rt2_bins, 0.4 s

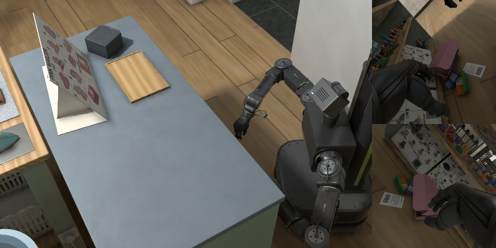R 401 -190 328, 0 0 -100, 70 71 0, 18, tips 13 24 104, 20 55 105, 5 54 105, -8 34 56, -18 32 50. L 391 168 329, 0 0 -100, -70 71 0, 69, tips 13 2 105, 18 -80 105, 3 -80 106, -11 -81 102, -23 -81 89. Base. Camera 598 1286 2089, 4 -66 -75, -100 -1 -5

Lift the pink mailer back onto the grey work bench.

0 128 128 102 128 128 128 197 128 128 128 128 128 128 128 128 128 128 128 128 128 128 128 128 128 102 128 128 128 36 128 128 128 128 128 128 128 128 128 128 128 128 128 128 128 128 128 128
